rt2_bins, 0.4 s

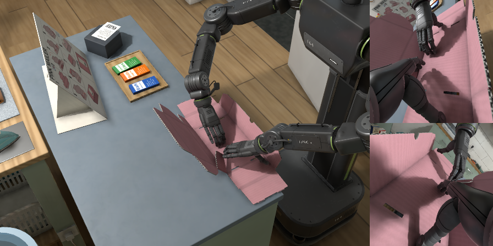R 516 -77 858, 2 3 -100, 6 100 3, 81, tips 12 -31 89, 18 110 90, 3 109 91, -11 111 88, -26 106 69. L 495 100 878, 0 0 -100, -60 80 0, 81, tips 13 31 88, 18 -111 89, 4 -110 91, -10 -110 88, -26 -105 70. Base. Camera 1077 806 2089, -30 -59 -75, -87 50 -5

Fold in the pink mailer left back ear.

0 128 128 128 128 128 128 0 129 128 128 128 128 128 127 130 128 128 128 128 128 128 128 118 142 121 128 128 125 0 128 128 128 128 128 128 128 128 128 128 127 128 128 128 128 128 128 128
